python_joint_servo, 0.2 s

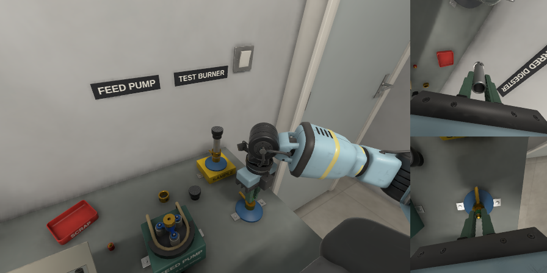R joints 72 67 -55 117 -104 95 40, 416 -353 68, 0 0 -100, 9 -100 0, 14. L joints 97 61 -47 115 -112 86 155, 554 318 325, 69 -11 -72, 70 37 61, 24. Torso joints 452. Base. Camera 163 -44 537, 72 -41 -55, -50 -87 0
right.servo_j([1.255, 1.166, -0.957, 2.039, -1.807, 1.660, 0.694])
right.gripper.move(0.014)
left.servo_j([1.685, 1.066, -0.815, 2.002, -1.956, 1.500, 2.703])
left.gripper.move(0.024)
torso.move(0.452)
base.move(0.000, 0.000, 0.000)

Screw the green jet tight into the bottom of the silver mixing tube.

right.servo_j([1.258, 1.159, -0.959, 2.036, -1.810, 1.671, 0.706])
right.gripper.move(0.028)
left.servo_j([1.686, 1.066, -0.815, 2.003, -1.957, 1.499, 2.704])
left.gripper.move(0.000)
